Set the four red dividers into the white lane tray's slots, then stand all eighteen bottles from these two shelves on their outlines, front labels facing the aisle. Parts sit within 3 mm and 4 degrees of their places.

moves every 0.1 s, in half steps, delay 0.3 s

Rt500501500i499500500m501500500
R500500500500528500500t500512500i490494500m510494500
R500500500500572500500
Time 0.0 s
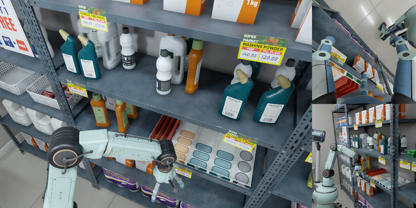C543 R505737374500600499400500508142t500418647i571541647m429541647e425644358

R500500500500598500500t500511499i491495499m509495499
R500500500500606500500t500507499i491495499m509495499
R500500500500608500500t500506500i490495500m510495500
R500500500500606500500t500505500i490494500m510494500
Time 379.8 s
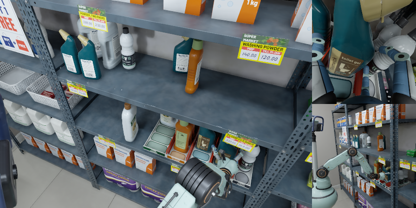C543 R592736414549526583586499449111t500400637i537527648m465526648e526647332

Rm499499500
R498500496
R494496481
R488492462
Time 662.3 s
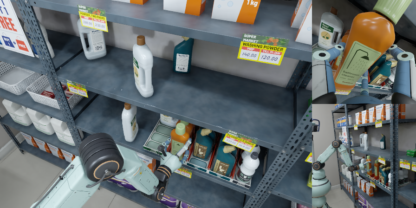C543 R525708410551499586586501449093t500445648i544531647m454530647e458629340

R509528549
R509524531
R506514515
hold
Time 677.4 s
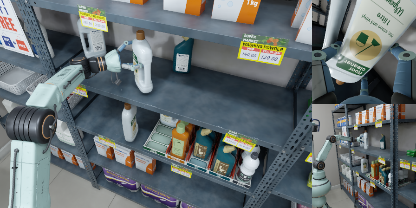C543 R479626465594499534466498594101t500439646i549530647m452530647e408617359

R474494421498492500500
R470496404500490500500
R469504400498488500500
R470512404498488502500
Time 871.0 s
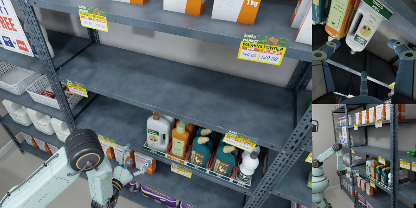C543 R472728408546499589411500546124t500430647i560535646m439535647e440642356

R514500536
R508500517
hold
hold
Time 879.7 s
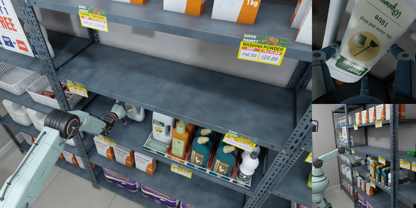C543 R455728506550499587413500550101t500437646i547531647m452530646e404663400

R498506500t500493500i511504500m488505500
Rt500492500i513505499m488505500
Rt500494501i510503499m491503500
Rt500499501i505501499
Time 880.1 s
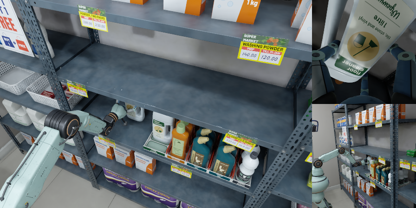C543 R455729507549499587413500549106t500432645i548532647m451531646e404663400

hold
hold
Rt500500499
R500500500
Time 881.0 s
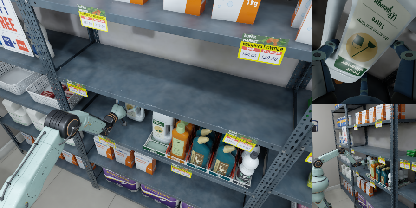C543 R455729507550499587413500550125t500429646i561536646m439536647e404664400

hold
R493500487
R487500470
R480498458
R477498449
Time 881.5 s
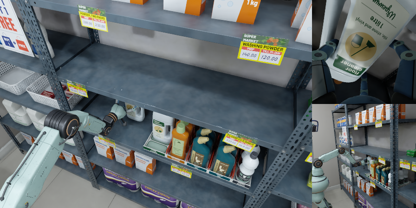C543 R454729506550499587413500550125t500429647i561536646m439536647e404664400

R489500434
R507498422
R527498414
R542498412
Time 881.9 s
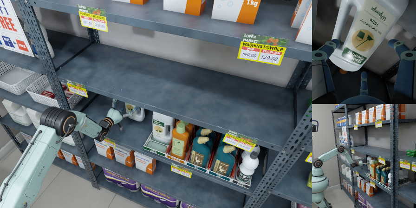C543 R450729496549499587413499549125t500430647i561536646m439536647e402658398

R550496413500502500500
R554496413
R556498416
R557496418
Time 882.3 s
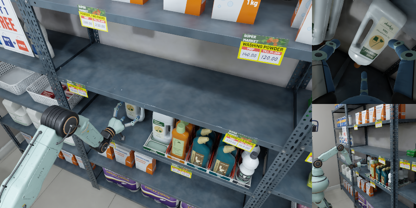C543 R455729480549500587413499549125t500430647i561536646m439536647e408651393

R557496418500502500500
R559498420
R562496426502502498500
R561496438
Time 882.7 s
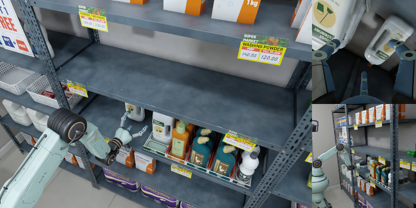C543 R468728458550500586414499550125t500430647i561536646m439536647e418647384

R553498459
R541498478
R523500492
hold
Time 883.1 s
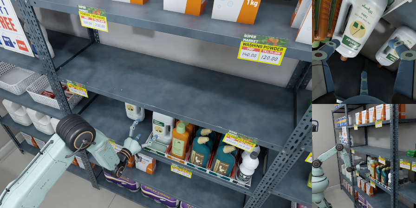C543 R481728443551499586414500551125t500430647i561536646m439536647e428646375

hold
hold
hold
hold
hold
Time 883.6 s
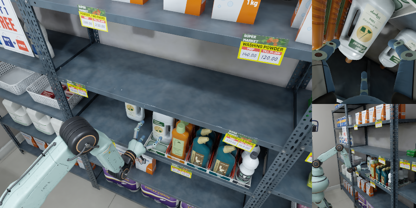C543 R486728441551499586414500551125t500430647i561536646m439536647e431646372

R510498519498500500500
R522500537
R529502549
R531502552
R529498547
R524500541
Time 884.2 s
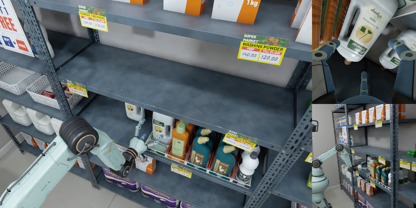C543 R488727445551499586414500551125t500430647i561536646m439536647e431647373

R520500536
R519500532
R517500528
R515500524
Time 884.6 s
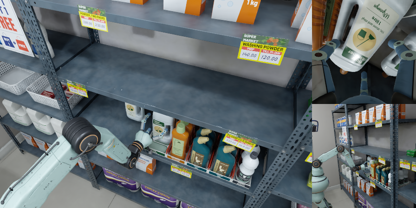C543 R494727456551499586414500551125t500430647i561536646m439536647e431651376

R508500515
R504500504t500498499
hold
hold
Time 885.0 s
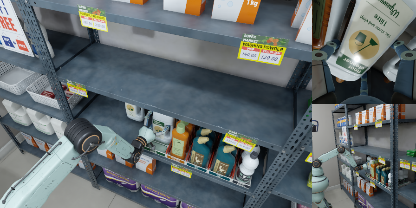C543 R498727463551500586414500551124t500431647i561536646m439536647e432655378

Rt500498500i491494500m509494500
Rt500512500i488493501m511493501
Rt500516501i489493500m511493500
Ri488492500m507496500
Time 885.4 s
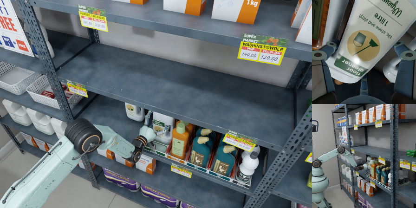C543 R499727463551500586414500551124t500431647i561536646m439536647e432655378

Ri486489500m510493499
Ri488488500m510492499
Ri491489500m508492499
Ri493490500m504493500
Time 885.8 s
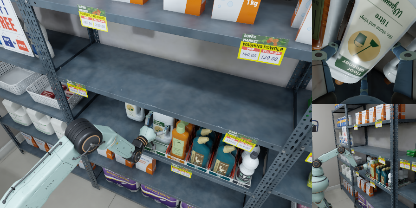C543 R499727463551500586414500551108t500436647i552533646m448531647e432655378

Ri495491500m502494500
Ri496491500m501494500
hold
hold
Rt500519499
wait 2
Ri495490500m502493500
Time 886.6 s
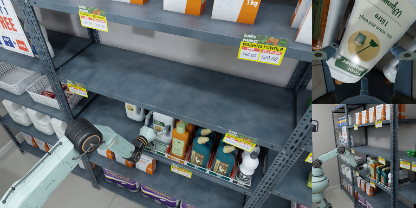C543 R499727463551500586414500551105t500435647i550532646m451531646e432655378

hold
hold
hold
hold
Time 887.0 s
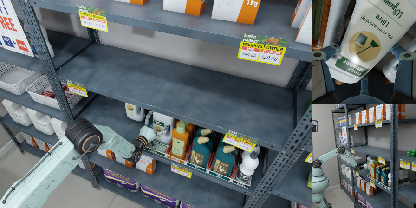C543 R499727463551500586414500551104t500437646i550532646m451531646e432655378

hold
Rt500522500i493490500m507492501
Rt500523499i489485499m511488501
Ri486480499m513484501
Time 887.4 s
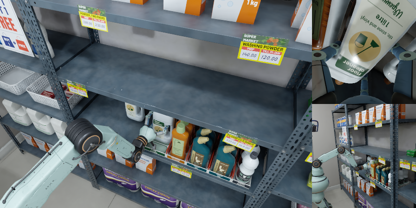C543 R499727463551500586414500551104t500437646i550532646m451531646e432655378

Ri487477498m513481499
Ri488475498m514478498
Ri488475498m513477498
hold
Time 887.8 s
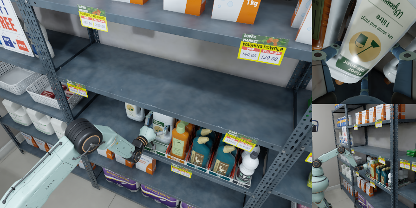C543 R499727463551500586414500551103t500438646i549532646m452531647e432655378

hold
hold
hold
hold
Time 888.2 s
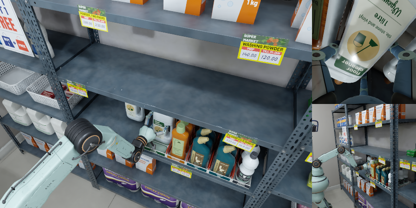C543 R498727463551499586414500551102t500435645i549528647m452527647e432655378

R500500502
hold
hold
R502492502
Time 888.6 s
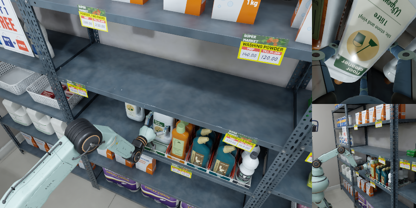C543 R499727463552500586414500552102t500434645i549527647m452526647e432655378

R500482500
R500482500
hold
hold
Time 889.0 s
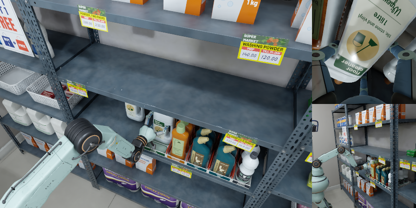C543 R499727463552500586414500552102t500434645i550527647m453526647e431655378

hold
hold
R500492498
R498492498498498496500
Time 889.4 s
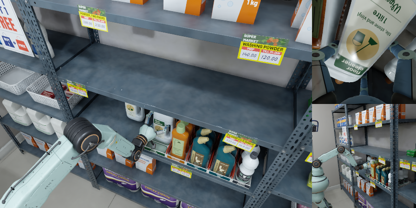C543 R499726463551500586414499551101t500434645i551526647m455527648e431653378

hold
hold
hold
hold
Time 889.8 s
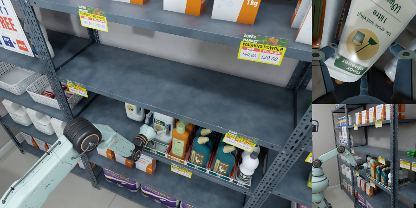C543 R499725463551500586414500551101t500434645i551526647m455527648e431653378

hold
R498494498
hold
hold
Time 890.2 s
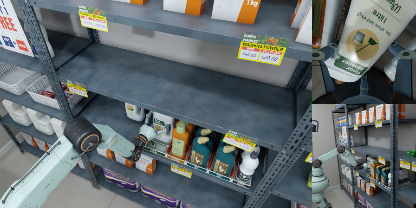C543 R499725463551500586414500551101t500434645i551526647m455527648e431653378

hold
R496494498
R492490497
R486486496
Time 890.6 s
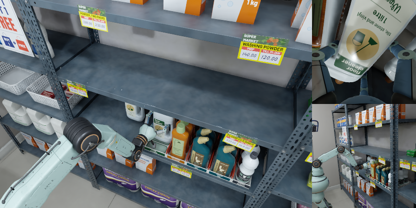C543 R499725463551500586414500551101t500434645i551526647m455527648e431653378

R478484498
R466478502
R453474507
R442476516
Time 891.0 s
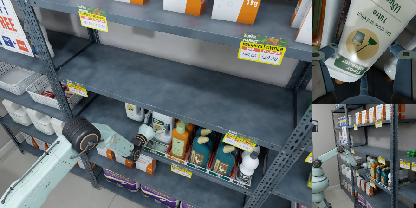C543 R497724463551500586414500551101t500434645i551525647m455527648e430651377

R433482525
R430490533
R427496538
R429500539500498498500
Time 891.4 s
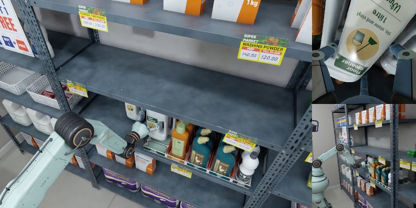C543 R487720465551500586414500551101t500434645i552525647m455527648e424646379

R431502539
R429508543
R423512546500498498500
R418514547498496498500
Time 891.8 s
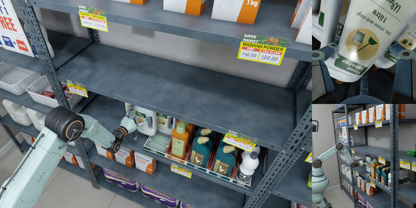C543 R472719473550500586414500550101t500434645i552525647m455527648e416644384

R423512546
R442516534500498500500
R461520522
R483518510
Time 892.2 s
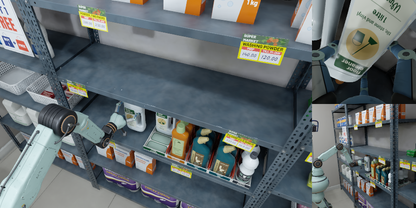C543 R457722482549499587413500549101t500434645i552525647m455527648e406647391

R494518501
R500508498
hold
hold
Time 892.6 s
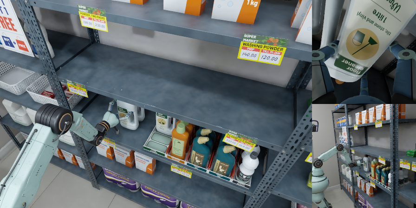C543 R446728489548500587413499548101t500434645i552525647m455527648e401652396

hold
hold
hold
hold
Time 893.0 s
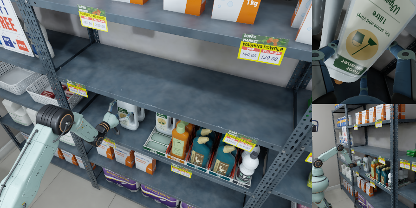C543 R446728489548499587413499548101t500433645i550525647m454525648e402653396

R498508500500500502500t500514501i497501500m500500499
Rt500501500i500500501m500500501
R498508502t500498500i502500500m499500500
Rt500495500i505499500m498500501
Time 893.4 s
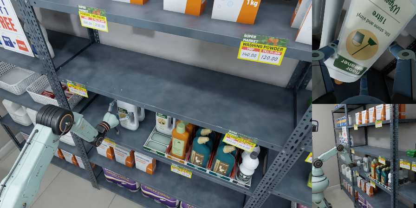C543 R446728489548499587413500548101t500433645i550525647m454525648e402653396

Rt500493500i511504499m489506499
Rt500494501i514508499m486508499
Rt500498502i509508499m489507499
Ri503504500
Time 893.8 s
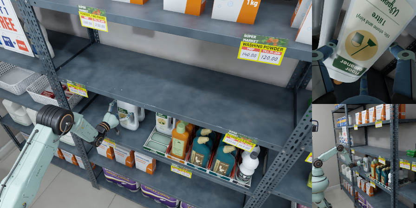C543 R446729489548499587413499548107t500428644i551527647m452527648e402653396

Rt500501501m499501499
R500500502t500501500i499500500
R498500502t500501500
Rt500502500
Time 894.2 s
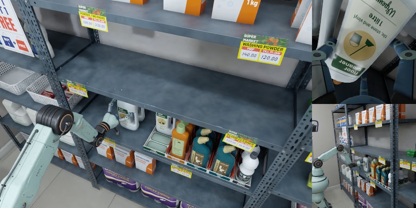C543 R446729489549499587413499549129t500425646i563535647m439535647e401653396

Rt500502500
Rt500503500
hold
Rt500503501
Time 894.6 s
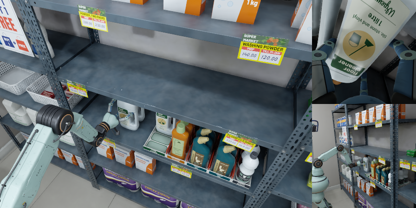C543 R446729489549499587413499549127t500426646i562535647m439535647e401653397

hold
Rt500503501
R500500500
R502500500
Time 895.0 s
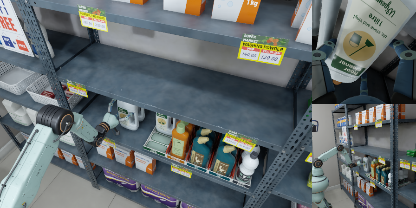C543 R446729489548499587413499548127t500427646i562535647m439535647e401653396

Rt500504500
hold
hold
R502500500
R502500498t500502501
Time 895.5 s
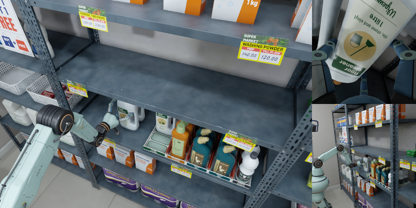C543 R446729489548499587413499548126t500428647i562535647m439535647e402653396

hold
Rt500501501
hold
Rt500501500
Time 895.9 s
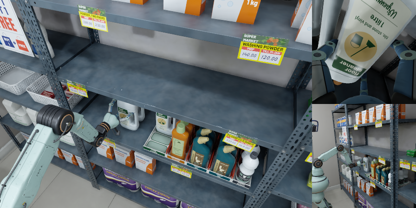C543 R446729489548499587413499548125t500430646i562535647m439535647e402653396

Rt500500499
Rt500499500
hold
R502500502
hold
R500500500
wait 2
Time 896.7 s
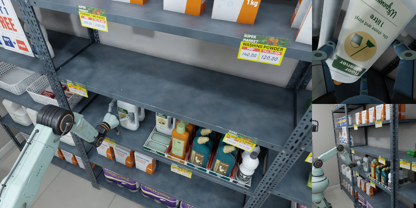C543 R446729489548499587413499548126t500428647i562535647m439535647e402653396

R494500485
R485500468
R479500455
R479500449t500501500
R498500447
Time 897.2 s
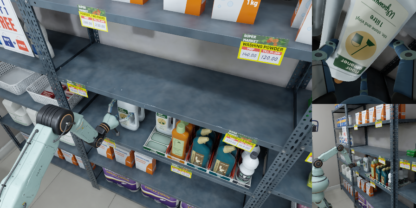C543 R446729488548499587413499548126t500428647i562535647m439535647e402653396

R524500446500502498500
R554498446
R576498446500502500500
R588498449
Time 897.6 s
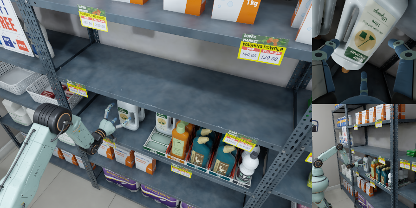C543 R443729475549500587413499549125t500429647i562535647m439535647e402649394

R594496452500504500500
R595496456
R595496462500502500500
R594498470500504500500
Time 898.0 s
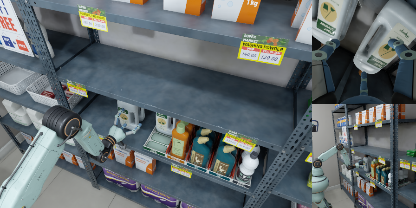C543 R460729464550499587413500550125t500429647i562535647m439535647e412647388

R591498480
R569498493
R546498503
R523498507
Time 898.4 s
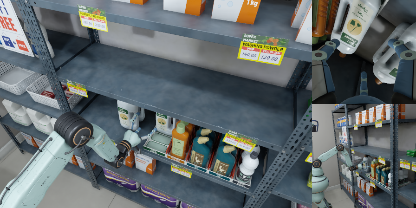C543 R482728456552499585415500552125t500429647i562535647m439535647e424648380

hold
hold
R498500500
hold
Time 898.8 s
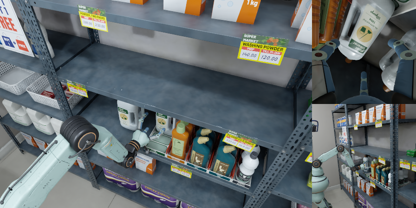C543 R490728456552499585415500552125t500429647i562535647m439535647e429650378

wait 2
R510500517
R520500536
R527500549500502500500
R530502554
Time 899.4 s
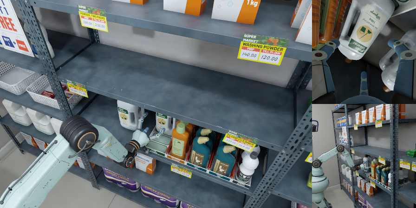C543 R490728457552499585415500552125t500429647i562535647m439535647e429650378

R527500549
R523500543
R522498537
R521500532
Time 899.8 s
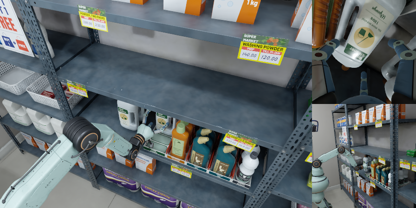C543 R497728467553499585415500553125t500429647i562535647m439535647e429655381

R517500528
R515502524
R509500513
hold
